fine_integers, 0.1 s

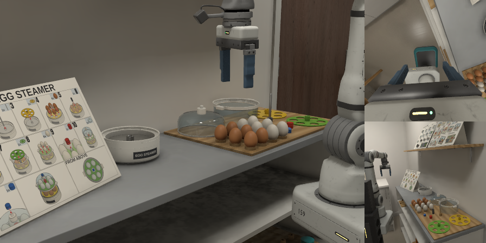R 403 -17 298, -2 1 -100, 0 -100 -1, 91. Base. Camera 995 975 477, -41 -88 -24, -91 42 0
40264,-1662,29754,-31350,-17,360,9136,0,0,0

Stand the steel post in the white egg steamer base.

36499,-5851,28738,-31390,-152,848,5136,-120,0,0
